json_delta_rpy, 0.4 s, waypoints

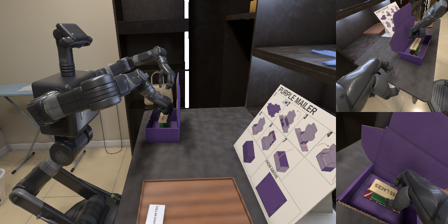R 466 1 82, 0 16 -99, 100 -1 0, 23, tips 15 19 125, 15 69 126, 7 45 63, -10 43 57, -22 42 51. L 440 287 146, -21 -27 -94, -79 61 0, 41, tips 15 -19 124, 23 -74 126, 6 -75 125, -10 -40 66, -22 -39 60. Base. Camera 575 -917 484, -9 92 -39, 100 8 -4

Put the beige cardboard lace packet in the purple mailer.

{"right": {"position": {"x": 0.9, "y": 0.0, "z": -41.1}, "rotation": {"roll": 0.5, "pitch": 0.0, "yaw": 0.0}, "grip": 0.08, "thumb": {"thumb_x": 1.0, "thumb_y": 9.2, "thumb_z": -2.0}, "index": {"index_x": 1.0, "index_y": -8.1, "index_z": -2.0}, "middle": {"middle_x": 0.0, "middle_y": -0.5, "middle_z": 0.6}, "ring": {"ring_x": 0.0, "ring_y": 1.0, "ring_z": -1.2}, "little": {"little_x": 0.6, "little_y": -0.7, "little_z": 0.1}}, "left": {"position": {"x": -0.1, "y": -1.0, "z": -0.2}, "rotation": {"roll": 0.1, "pitch": 0.1, "yaw": 0.0}, "grip": 0.42, "thumb": {"thumb_x": 0.7, "thumb_y": -0.2, "thumb_z": -0.1}, "middle": {"middle_x": -0.1, "middle_y": 0.8, "middle_z": 0.0}, "ring": {"ring_x": 0.0, "ring_y": -0.2, "ring_z": -0.1}, "little": {"little_x": 0.4, "little_y": 0.5, "little_z": -0.4}}, "base": {"forward": 0.1, "left": -0.1, "turn_left": 0.0}}
